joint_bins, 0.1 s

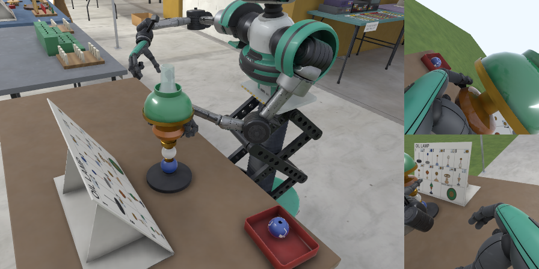R joints 68 76 -58 111 119 -49 12, 479 -169 200, -27 64 -72, 92 40 0, 75, tips 15 1 125, 24 92 126, 6 91 125, -10 40 66, -22 39 60. L joints 30 -5 -31 88 87 114 -19, 516 217 184, 70 72 2, 72 -70 0, 96, tips 15 12 123, 24 -105 125, 6 -105 125, -10 -40 66, -21 -39 59. Torso joints 202. Base. Camera 726 886 618, -35 -76 -55, -92 39 5

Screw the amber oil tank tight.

128 128 128 127 128 128 128 200 128 128 128 128 128 128 128 128 128 128 128 128 128 128 128 129 124 133 124 125 126 130 255 128 128 128 128 128 128 128 128 128 128 128 128 128 128 128 128 128 128 128
